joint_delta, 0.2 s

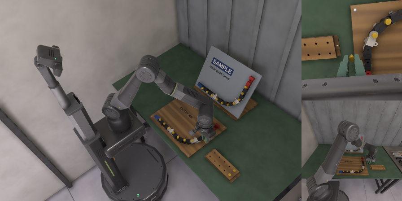R joints 52 46 76 0 59 129, 353 -479 85, 0 0 -100, 1 100 0, 13. Torso joints 481. Base. Camera -204 -1047 1393, 29 59 -76, 80 -59 -15

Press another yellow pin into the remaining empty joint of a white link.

R476472564502468523494 B500500500
